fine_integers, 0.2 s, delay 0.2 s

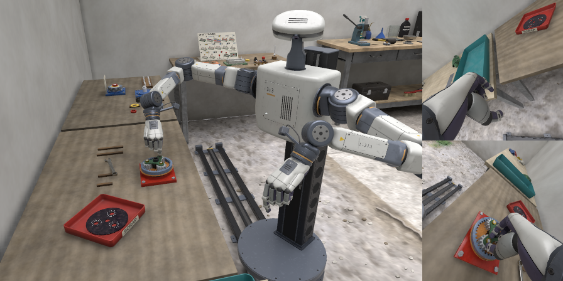R 481 -334 83, 0 -1 -100, 53 85 -1, 3, tips 15 34 124, 16 60 125, 6 44 70, -10 40 63, -22 40 57. L 494 276 163, 0 0 -100, -99 17 0, 32, tips 15 -14 124, 15 -79 126, 6 -43 74, -9 -40 66, -21 -39 60. Base. Camera 1109 682 705, -61 -67 -44, -74 67 -1
48066,-33405,8344,8665,30197,-94,331,1501,3370,12383,1565,6029,12493,646,4372,7019,-988,4000,6274,-2177,3951,5665,49430,27598,16299,20203,-24036,4,3191,1464,-1431,12442,1504,-7924,12564,599,-4321,7396,-948,-4024,6577,-2110,-3889,5981,0,0,0

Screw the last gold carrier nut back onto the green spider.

48075,-33285,8747,-5025,31003,-21,820,1492,2995,12446,1536,6275,12523,650,4373,7308,-993,4034,6495,-2149,3963,5837,49461,27617,16267,20200,-24032,5,3208,1481,-1377,12492,1499,-7942,12565,597,-4329,7396,-951,-4036,6572,-2089,-3889,5991,-8,2,-1
